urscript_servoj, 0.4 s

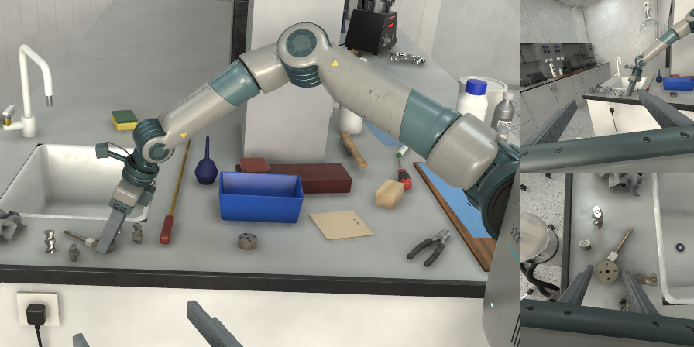R joints -63 141 26 76 -67 34 32, 778 -478 26, 38 -6 -92, -15 -99 0, 60. L joints 36 28 -9 120 -100 61 -16, 635 99 265, 48 -87 -7, -88 -48 0, 128. Torso joints 702. Camera 558 683 752, -7 -90 -43, -100 4 7
servoj([-1.1045, 2.4593, 0.4524, 1.3249, -1.1655, 0.5963, 0.5542]) # right
rq_move(135) # right
servoj([0.6234, 0.4855, -0.1605, 2.0981, -1.7472, 1.0680, -0.2854]) # left
rq_move(0) # left
set_torso([0.702])

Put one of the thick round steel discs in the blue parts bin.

servoj([-1.1251, 2.4634, 0.4565, 1.3094, -1.1625, 0.5854, 0.5497]) # right
